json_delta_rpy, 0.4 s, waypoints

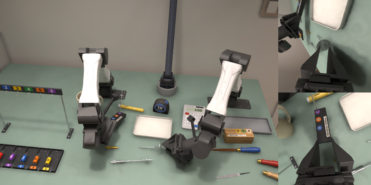R 313 -225 52, -47 12 -87, 28 96 -2, 40. L 385 14 34, -3 -82 -58, 8 57 -82, 26. Camera 1100 -8 891, -76 -9 -64, -12 99 0

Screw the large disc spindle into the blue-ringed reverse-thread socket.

{"right": {"position": {"x": 0.3, "y": -0.1, "z": -0.5}, "rotation": {"roll": 0.0, "pitch": 0.1, "yaw": 0.0}, "grip": 0.39}, "left": {"position": {"x": -1.2, "y": -3.3, "z": -0.8}}}
